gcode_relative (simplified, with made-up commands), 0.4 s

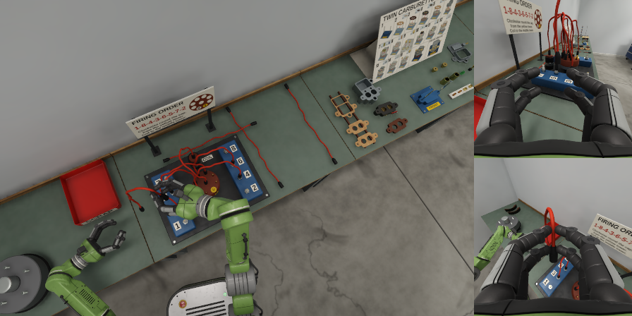R 560 -25 523, 45 79 -41, 87 -49 1, 3, tips 18 -9 148, 18 11 148, -18 12 146, -18 -12 146. L 541 223 184, 57 -82 -8, -82 -57 0, 40, tips 18 28 146, 18 -28 147, -18 -28 146, -18 28 147. Base. Camera 351 -188 1354, 31 -9 -95, -20 -98 3

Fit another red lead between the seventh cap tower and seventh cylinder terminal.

T1 G91 G1 X-0.1 Y-0.4 Z0.2 A0.0 B0.0 C0.0 S0.0
T2 G91 G1 X24.5 Y-45.8 Z22.8 A-1.3 B2.1 C-0.1 S27.3
T2 M100 (thumb) 0.0 -2.9 -0.5
T2 M100 (index) 0.0 7.5 -1.6
T2 M100 (middle) 0.0 4.8 -1.0
T2 M100 (ring) 0.0 -5.4 -1.6
